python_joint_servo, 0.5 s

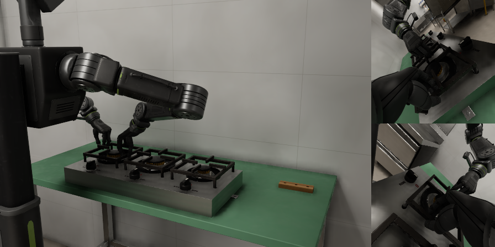R joints 60 58 -90 124 80 -44 -31, 348 -105 98, 0 0 -100, -1 100 0, 10, tips 13 27 104, 20 50 105, 6 49 105, -9 36 47, -18 35 42. L joints 65 47 -93 114 82 -44 -28, 391 59 99, -1 0 -100, -1 100 0, 10, tips 12 -28 105, 21 -51 106, 5 -51 106, -8 -36 47, -19 -35 43. Torso joints 784. Base. Camera -687 -935 521, 86 46 -22, 47 -88 -1
right.servo_j([1.047, 1.009, -1.576, 2.156, 1.405, -0.776, -0.547])
right.gripper.move(0.010)
right.move_thumb(0.013, 0.027, 0.104)
right.move_index(0.020, 0.050, 0.105)
right.move_middle(0.006, 0.049, 0.105)
right.move_ring(-0.009, 0.036, 0.047)
right.move_little(-0.018, 0.035, 0.042)
left.servo_j([1.140, 0.814, -1.618, 1.988, 1.439, -0.772, -0.483])
left.gripper.move(0.010)
left.move_thumb(0.012, -0.028, 0.105)
left.move_index(0.021, -0.051, 0.106)
left.move_middle(0.005, -0.051, 0.106)
left.move_ring(-0.008, -0.036, 0.047)
left.move_little(-0.019, -0.035, 0.043)
torso.move(0.784)
base.move(0.000, 0.000, 0.000)

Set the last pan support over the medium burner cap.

right.servo_j([1.049, 1.008, -1.575, 2.158, 1.405, -0.778, -0.545])
right.gripper.move(0.024)
right.move_thumb(0.013, 0.021, 0.105)
right.move_index(0.020, 0.057, 0.105)
right.move_middle(0.006, 0.058, 0.105)
right.move_ring(-0.009, 0.034, 0.054)
right.move_little(-0.018, 0.033, 0.047)
left.servo_j([1.141, 0.815, -1.617, 1.989, 1.441, -0.773, -0.482])
left.gripper.move(0.025)
left.move_thumb(0.012, -0.021, 0.105)
left.move_index(0.020, -0.059, 0.105)
left.move_middle(0.005, -0.058, 0.105)
left.move_ring(-0.008, -0.034, 0.052)
left.move_little(-0.018, -0.033, 0.047)
